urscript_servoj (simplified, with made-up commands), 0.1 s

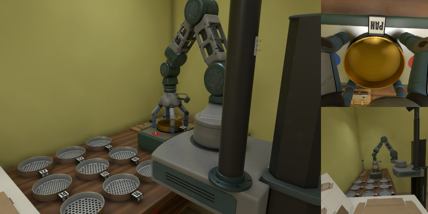R joints 69 -56 22 126 0 32 -60, 425 -223 113, -1 -1 -100, 68 74 -1, 138, tips 0 -79 157, 78 0 158, 0 78 158, -79 0 157. Torso joints 578. Base. Camera -235 577 478, 65 -72 -26, -74 -67 0
servoj([1.1962, -0.9823, 0.3847, 2.2025, 0.0078, 0.5601, -1.0450])
rq_move(35)
set_thumb([0.000, -0.079, 0.157])
set_index([0.078, 0.000, 0.158])
set_middle([0.000, 0.078, 0.158])
set_ring([-0.079, 0.000, 0.157])
set_torso([0.578])
set_base([0.000, 0.000, 0.0000])

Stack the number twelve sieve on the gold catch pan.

servoj([1.1956, -0.9816, 0.3420, 2.2037, 0.0081, 0.6009, -1.0453])
set_middle([0.000, 0.079, 0.157])
set_base([0.000, 0.000, 0.0001])
